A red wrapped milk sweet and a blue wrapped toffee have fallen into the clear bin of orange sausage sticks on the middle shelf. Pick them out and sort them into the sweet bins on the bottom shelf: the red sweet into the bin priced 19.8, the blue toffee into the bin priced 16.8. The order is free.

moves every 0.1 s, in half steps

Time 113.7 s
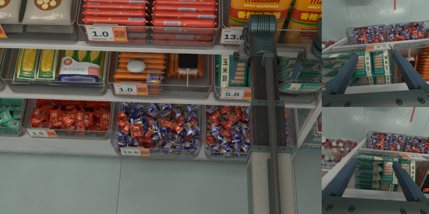C562 R593814441500600500400500506080e599751417 L549814444499600500400499507080e548751418

R501496497 L501496497
R493496488500490500500 L487496487500498500500
R478496471500476500500 L467496469500494500500
R457496456500460500500 L442496454500488500500
R438496448500448500500 L419496446500484500500
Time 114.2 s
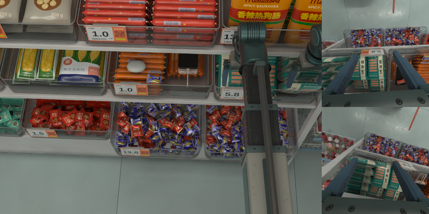C562 R587814435500600499401500484080e595751412 L540814437499600500400499500080e542751413

R422496449500440500500 L396496448500478500500
R407496451502434499500 L383496454502474499500
R397498462504430495500 L382496464503462493500
R396496474506426491500 L388496477508448486500
R393496485512426488500 L393494490511434479500
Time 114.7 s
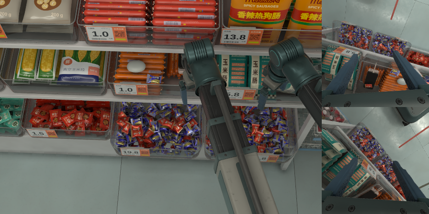C562 R561814425505600504431506428080e573751401 L509814427507600505407508465080e515751401

R390492492514426485500 L397488499512426474500
R386490497516426481500 L395484508515422470500
R383486503518426480500 L392478514517418466500
R378482506520424479500 L389470518517414462500
R376478507521426476500 L387462522519412458500
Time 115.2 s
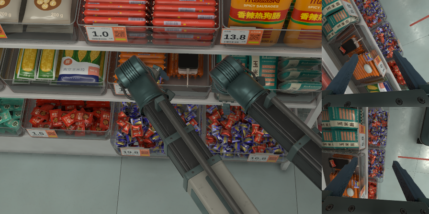C562 R529811425513595527496528404080e542751391 L480809430525592531463539416080e482751390

R374474508524428474500 L385454523519412454500
R371468510525428471500 L384446521520412448500
R373464514525428468500 L385436523521416443500
R375460517526430466500 L388428523522418440500
R385452534527432460500 L401420534524424432500
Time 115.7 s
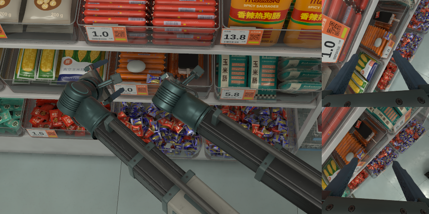C562 R495803429512582556564537433080e511751380 L449794437526567569554549432080e454751377

R401446557529434455500 L424408548524432424500
R425444573528438450500 L449406559525442422500
R443446579525442448500 L470410558522454424500
R456452566519450451500 L484424547518466438500
R471464548514462457500 L493444530514478454500
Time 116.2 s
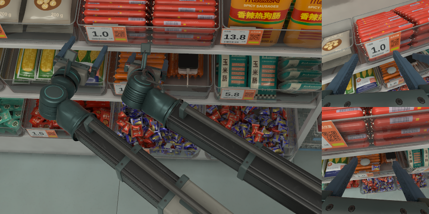C562 R476791447509562578598509482080e493751384 L437773450523535591596507473080e442751377

R485476525508476472500 L499464514510488473500
R494486509504490488500 L502480503
hold
hold
R503496498 L502496499
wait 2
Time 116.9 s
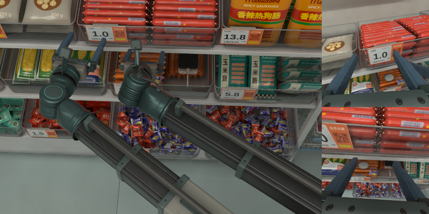C562 R475789449509559580599500489080e491751385 L437770451523530593597500476080e442751377

R505496497
hold
hold
hold
L503498498
R501504497e497508499 L503504498e498508501
